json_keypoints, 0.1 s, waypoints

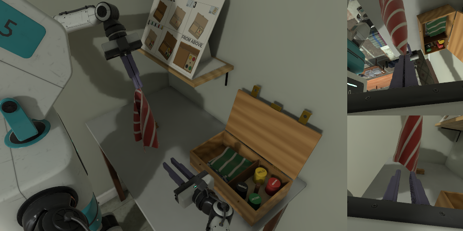R 406 -78 146, -1 99 -11, 100 1 0, 23. L 419 106 390, 0 -59 -81, 99 -14 10, 2. Base. Camera 143 -538 818, 41 65 -64, 82 -58 -5
{"right": {"points": [407.0, -197.4, 159.2, 384.6, -78.2, 146.3, 427.5, -77.9, 146.2]}, "left": {"points": [419.3, 176.9, 486.8, 429.6, 104.5, 390.9, 408.3, 107.5, 388.8]}, "base": [0.0, 0.0, 0.000]}

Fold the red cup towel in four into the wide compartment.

{"right": {"points": [405.9, -197.3, 160.5, 384.5, -78.1, 146.8, 427.4, -78.1, 146.6]}, "left": {"points": [418.3, 177.4, 486.9, 428.4, 105.4, 390.9, 408.8, 108.5, 388.6]}, "base": [-0.4, 0.1, 0.000]}
